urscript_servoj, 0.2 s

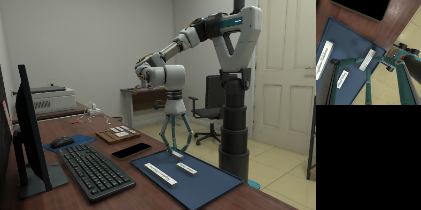R joints 57 24 -76 89 -121 88 69, 467 -1 32, 0 0 -100, -99 13 0, 37, tips 0 -25 199, 21 12 199, -21 13 199. Torso joints 412. Base. Camera 1016 524 355, -65 -74 -18, -74 67 -5
servoj([0.9868, 0.4173, -1.3305, 1.5519, -2.1162, 1.5385, 1.2057])
rq_move(201)
set_thumb([0.000, -0.025, 0.199])
set_index([0.021, 0.012, 0.199])
set_middle([-0.021, 0.013, 0.199])
set_torso([0.412])
set_base([0.000, 0.000, 0.0000])

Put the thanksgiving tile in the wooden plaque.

servoj([0.9755, 0.4136, -1.3370, 1.5361, -2.1280, 1.5208, 1.1991])
set_middle([-0.022, 0.013, 0.199])
